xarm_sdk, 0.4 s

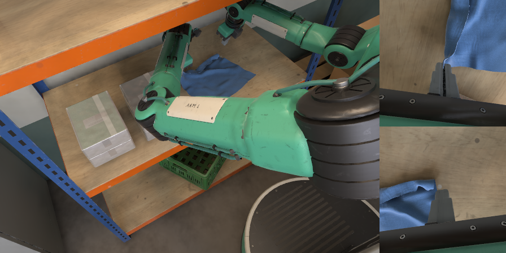R 789 -71 683, 36 3 -93, 23 -97 6, 0. L 755 170 676, 28 -1 -96, -96 -11 -27, 1. Camera 5 480 1412, 54 -23 -81, -49 -87 -7
right.set_servo_cartesian([789.3, -70.7, 682.8, 176.4, -20.9, 14.8])
right.set_gripper_position(0)
left.set_servo_cartesian([755.4, 170.4, 676.3, -164.1, -2.4, -84.4])
left.set_gripper_position(11)

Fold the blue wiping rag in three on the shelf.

right.set_servo_cartesian([788.5, -52.1, 655.6, 175.5, -19.7, 13.2])
right.set_gripper_position(265)
left.set_servo_cartesian([755.3, 170.3, 676.1, -164.0, -2.4, -84.4])
left.set_gripper_position(0)
